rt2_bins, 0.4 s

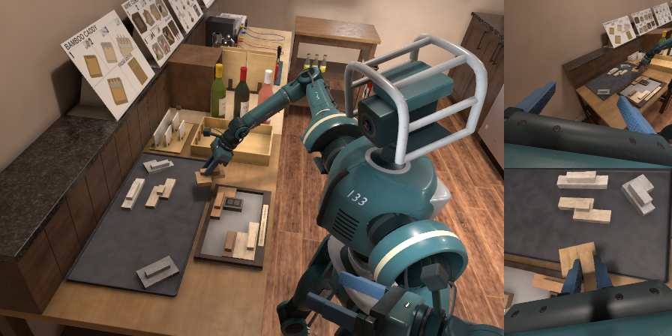R 372 -505 111, 55 2 -84, 3 -100 0, 22. L 288 292 496, 63 -74 -24, -75 -50 -43, 110. Base. Camera 521 579 982, -23 -76 -61, -97 23 8

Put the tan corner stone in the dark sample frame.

0 105 142 128 128 129 44 255 128 128 128 128 128 128 0 128 128 128
